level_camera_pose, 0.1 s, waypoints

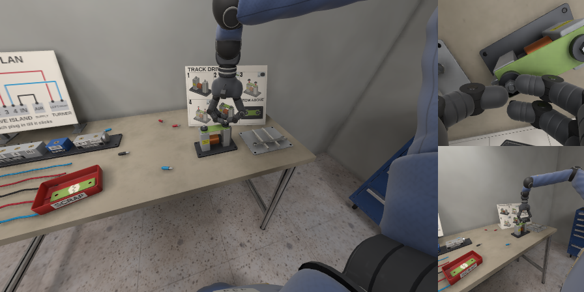R 28 313 526, 0 100 0, -97 0 25, 2, tips 0 -15 159, 15 13 161, -15 7 158. Base. Head -14 40. Camera 433, 0 65 76, 100 0 0
R507578382500600500403500525002t500500500i500500500m500500500 B500500500 E500500

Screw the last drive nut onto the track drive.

R508578381500600501450499587000t500505497i500494497 E503500
